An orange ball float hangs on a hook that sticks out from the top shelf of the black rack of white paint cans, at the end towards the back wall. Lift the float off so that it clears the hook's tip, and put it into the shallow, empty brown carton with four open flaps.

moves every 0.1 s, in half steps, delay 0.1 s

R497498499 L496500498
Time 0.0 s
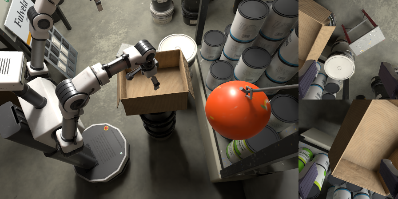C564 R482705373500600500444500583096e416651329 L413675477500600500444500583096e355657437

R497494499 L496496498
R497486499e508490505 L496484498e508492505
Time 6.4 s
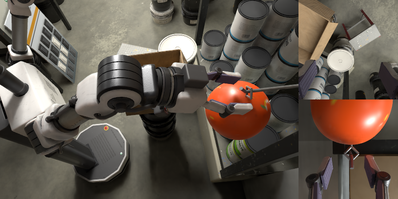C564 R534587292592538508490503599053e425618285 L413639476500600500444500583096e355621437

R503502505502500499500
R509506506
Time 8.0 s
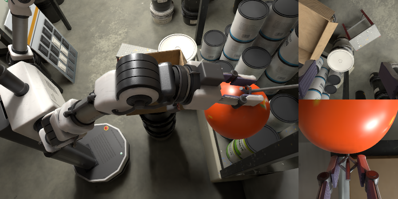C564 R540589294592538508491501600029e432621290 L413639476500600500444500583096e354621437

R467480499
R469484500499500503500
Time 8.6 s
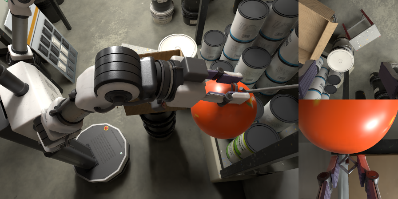C564 R533585294591541508490502600029e428619290 L413639476500600500444500583096e355621437

R470500535499498510500
R472506550499498510500
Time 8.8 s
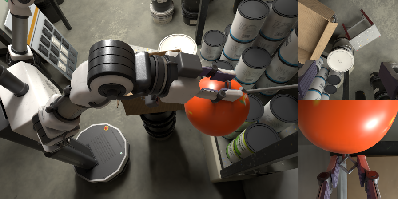C564 R530585296589545508490502600029e427619291 L413639476500600500444500583096e355621437

R470512563498498513500
R467522574498498513500
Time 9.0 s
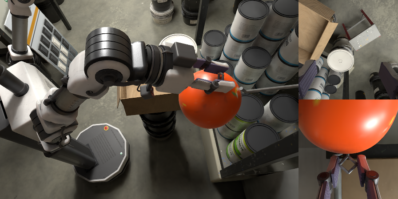C564 R528586302587548508490502599029e426618293 L413639476500600500444500583096e355621437

R464536587499498514500
R463546593499496514500
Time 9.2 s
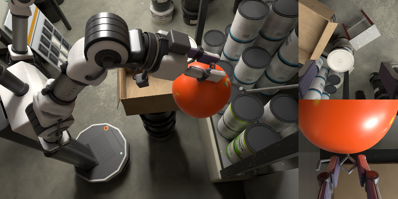C564 R525589310585552508489502599029e424616296 L413639476500600500444500583096e355621437

R465554593499496514500
R470562593499496514500
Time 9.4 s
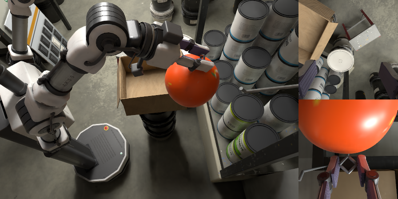C564 R521596323582557509488502599029e416612298 L413639476500600500444500583096e355621437

R473566591501496513500
R474570588501496513500
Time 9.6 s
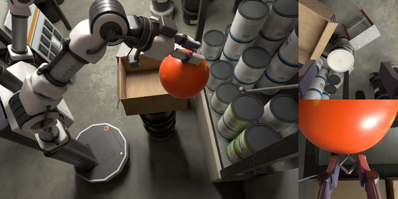C564 R519603332579561510487501599029e413611301 L413639476500600500444500583096e355621437

R475572585500494512500
R475574583500494512500
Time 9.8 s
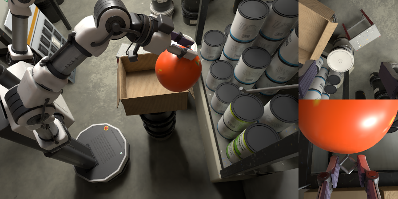C564 R517609339577563510486501599029e412610302 L413639476500600500444500583096e355621437

R476576580502494511500
R479578578502494511500
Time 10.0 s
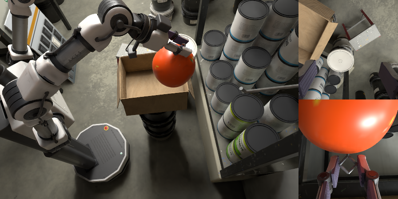C564 R515617347574566511484500599029e410610305 L413639476500600500444500583096e355621437

R481582577501494509500
R482584574502494508500
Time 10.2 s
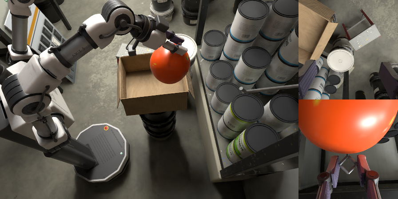C564 R513625356572569513483499599029e408609309 L413639476500600500444500583096e355621437

R481586572502494508500
R482586571502492508500
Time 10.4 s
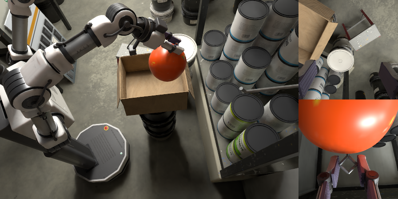C564 R511636365569571515481498598029e407609315 L413639476500600500444500583096e355621437

R483588569501492506500
R484590566501492506500
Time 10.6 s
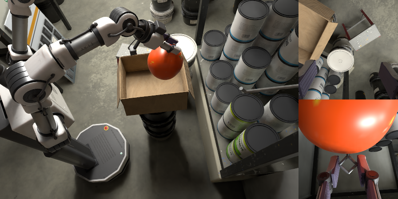C564 R510643371568572516479498598029e407610317 L413639476500600500444500583096e355621437

R483594564501492506500
R486594562504494507500
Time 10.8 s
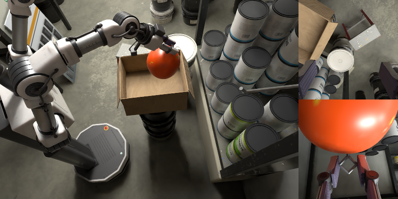C564 R508653378566573518477497597029e407610322 L413639476500600500444500583096e354621437

R487596559504494507500
R486596558501492506500
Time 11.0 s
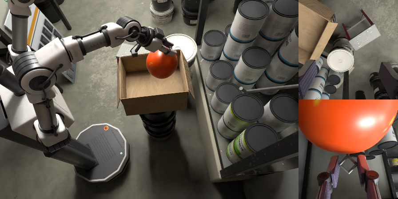C564 R507663384564574520475495597029e407612327 L413639476500600500444500583096e354621437

R486598555501492506500
R488600554501492506500
